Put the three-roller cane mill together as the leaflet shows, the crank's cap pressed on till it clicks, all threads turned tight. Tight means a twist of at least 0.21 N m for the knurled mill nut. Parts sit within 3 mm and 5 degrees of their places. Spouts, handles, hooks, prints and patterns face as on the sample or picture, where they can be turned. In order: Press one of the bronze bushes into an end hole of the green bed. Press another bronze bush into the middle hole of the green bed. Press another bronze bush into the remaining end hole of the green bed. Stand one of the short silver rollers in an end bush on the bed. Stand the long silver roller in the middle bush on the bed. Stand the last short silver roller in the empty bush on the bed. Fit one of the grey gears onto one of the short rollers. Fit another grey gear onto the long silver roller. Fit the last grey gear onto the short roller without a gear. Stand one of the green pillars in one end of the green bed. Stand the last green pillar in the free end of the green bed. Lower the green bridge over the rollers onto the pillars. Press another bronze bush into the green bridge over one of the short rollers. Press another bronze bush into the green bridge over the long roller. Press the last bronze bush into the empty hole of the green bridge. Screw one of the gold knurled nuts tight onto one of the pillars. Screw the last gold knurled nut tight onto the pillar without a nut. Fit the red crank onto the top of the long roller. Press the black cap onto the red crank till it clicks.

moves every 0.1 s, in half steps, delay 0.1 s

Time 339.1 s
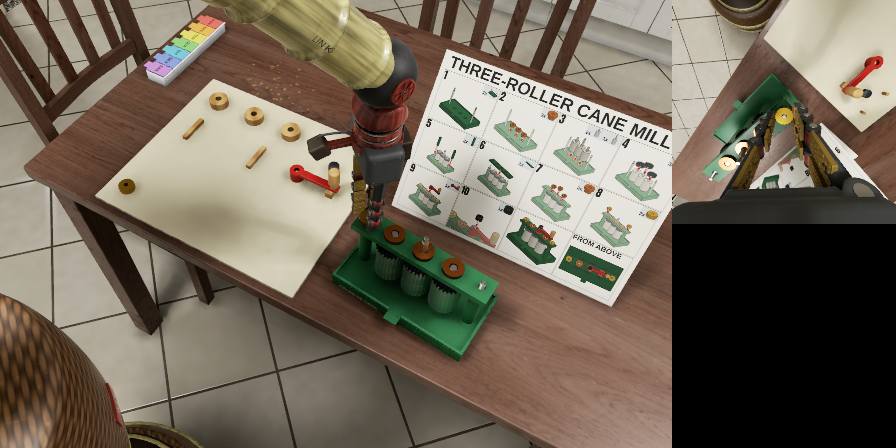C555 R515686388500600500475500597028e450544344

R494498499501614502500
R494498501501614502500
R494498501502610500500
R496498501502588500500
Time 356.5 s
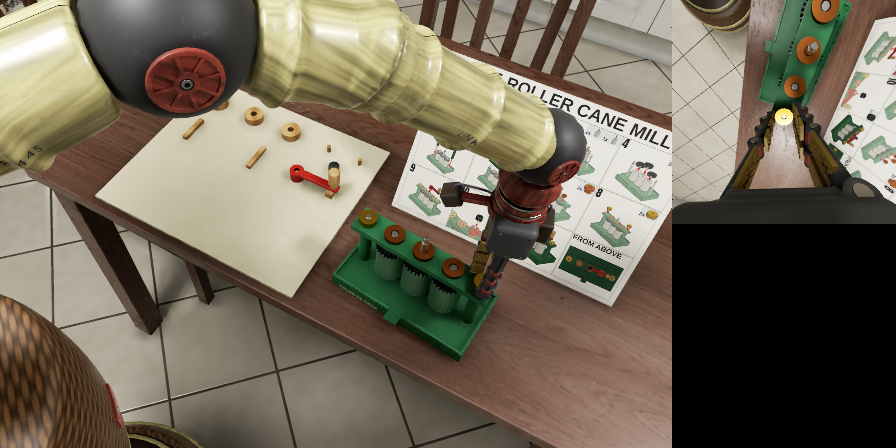C555 R556685358499600500533500594028e472558329

R496500501500614500500
R496500501500612500500
R496500499500612500500
R496500499500614500500
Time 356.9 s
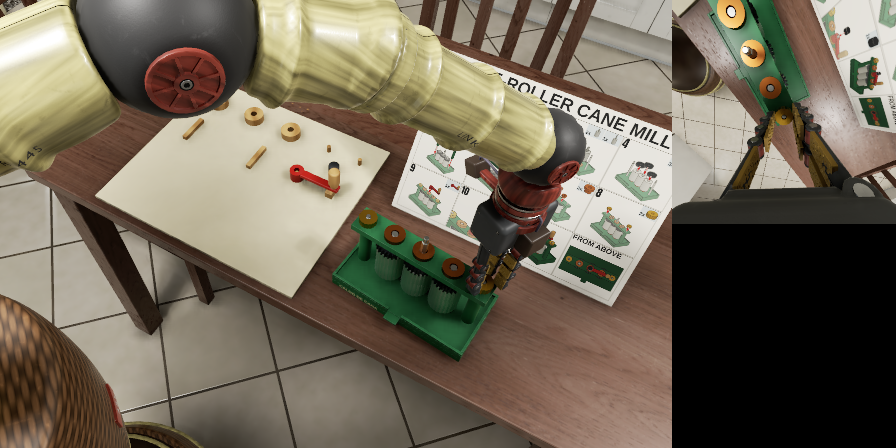C555 R556685358500600500590501544028e472558329

R496500499500614500500
R496500499500614500500
R496500499500614500500
R496500499500608500500
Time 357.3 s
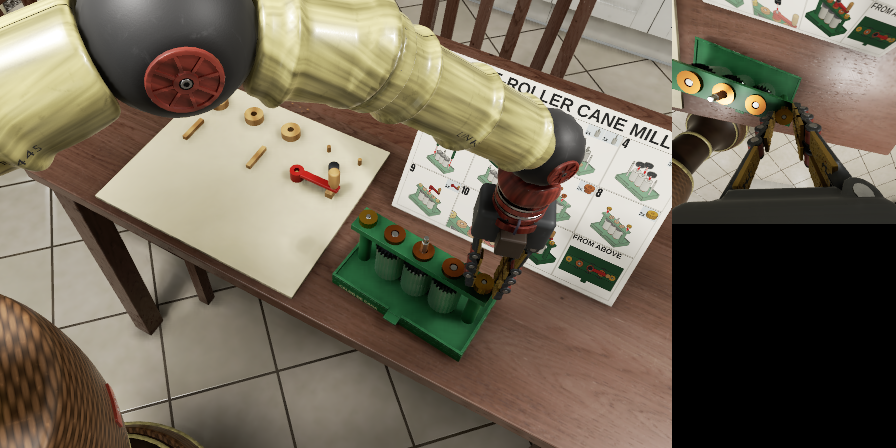C555 R556685358500600500595500469028e472558329

R496500499500586500500
R496500499500558500500
R496500499500530500500
R496500499500512500500
